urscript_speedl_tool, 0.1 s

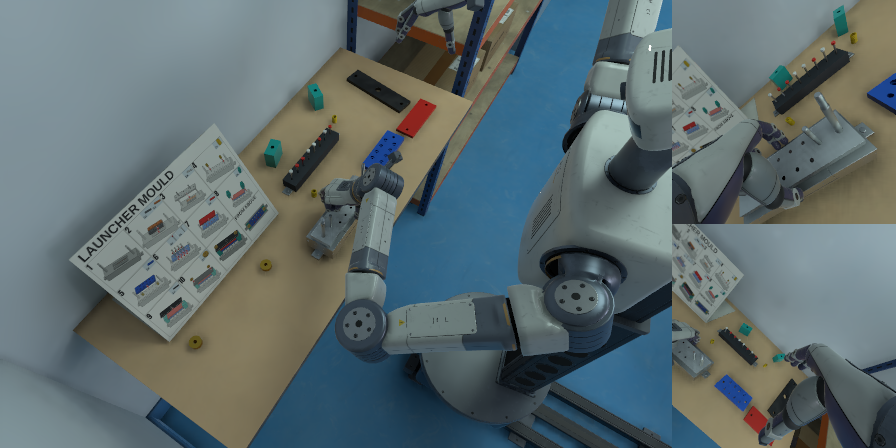R 196 651 854, 0 100 0, -93 0 37, 96, tips 15 -12 123, 21 106 124, 4 106 125, -13 107 122, -28 104 102. L 18 985 637, 0 100 -1, 85 -1 -53, 67, tips 15 -6 124, 24 -88 125, 7 -87 125, -10 -40 65, -22 -39 58. Base. Camera 1045, 0 86 51, 100 0 0

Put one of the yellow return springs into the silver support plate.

speedl(in_tool([0.000, 0.000, 0.000, 0.00, 0.00, 0.00]), a=5) # right
rq_move(0) # right
set_thumb([0.000, 0.000, 0.000]) # right
set_index([0.000, 0.000, 0.000]) # right
set_middle([0.000, 0.000, 0.000]) # right
set_ring([0.000, 0.000, 0.000]) # right
set_little([0.000, 0.000, 0.000]) # right
speedl(in_tool([0.001, -0.006, -0.040, 0.00, 0.00, 0.00]), a=5) # left
rq_move(77) # left
set_thumb([0.000, 0.000, 0.000]) # left
set_index([0.000, 0.000, 0.000]) # left
set_middle([0.000, 0.000, 0.000]) # left
set_ring([0.000, 0.000, 0.000]) # left
set_little([0.008, -0.001, 0.012]) # left
set_base([0.000, 0.000, 0.00])
